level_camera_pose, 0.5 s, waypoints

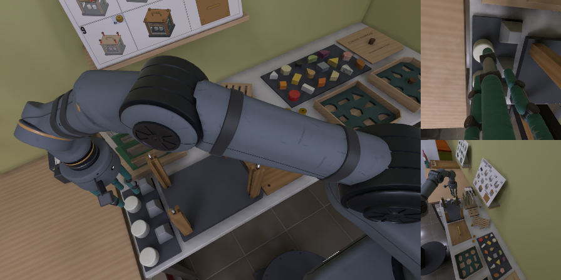R -281 563 222, 1 100 0, 25 0 97, 42. Base. Camera 670, -7 82 56, 100 9 0
R430641306501600500525500597042 B500500500

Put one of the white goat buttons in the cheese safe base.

R428647304501600500522500598042
